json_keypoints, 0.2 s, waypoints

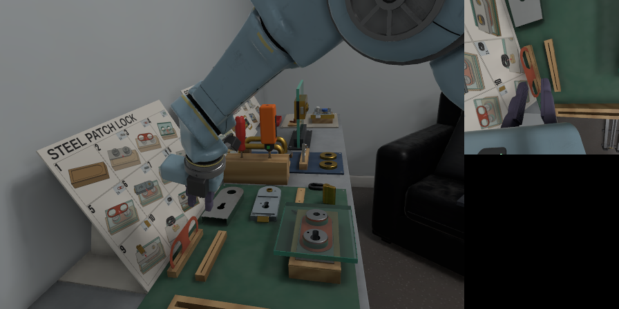R 707 3 116, 30 -15 -94, -87 -45 -20, 23. Base. Camera 277 336 403, 68 -65 -34, -71 -70 -8
{"arm": {"points": [670.6, 21.1, 229.1, 725.0, 12.7, 120.3, 688.0, -6.7, 111.7]}, "base": [0.0, 0.0, 0.000]}

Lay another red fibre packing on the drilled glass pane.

{"arm": {"points": [709.3, 42.1, 230.5, 748.5, 32.3, 115.5, 711.1, 12.0, 112.4]}}
